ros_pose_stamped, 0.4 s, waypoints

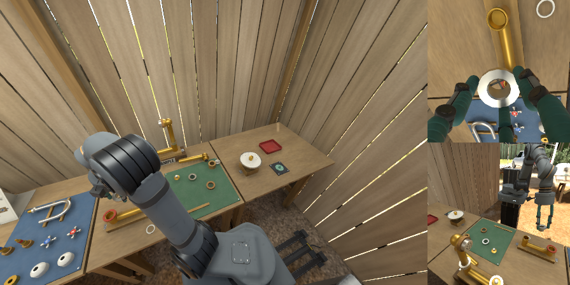R 479 379 230, 20 18 -96, -84 -48 -27, 55. Base. Camera 17 134 812, 69 -31 -66, -41 -91 0
pose: {position: {x: 0.4787, y: 0.3794, z: 0.2305}, orientation: {x: -0.859, y: 0.493, z: -0.042, w: 0.130}}
gripper: {position: 0.0551}
base: {forward: 0.0000, left: 0.0000, turn_left: 0.000}

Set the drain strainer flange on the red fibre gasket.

pose: {position: {x: 0.4877, y: 0.4456, z: 0.1992}, orientation: {x: -0.956, y: 0.290, z: -0.016, w: 0.041}}
gripper: {position: 0.0482}
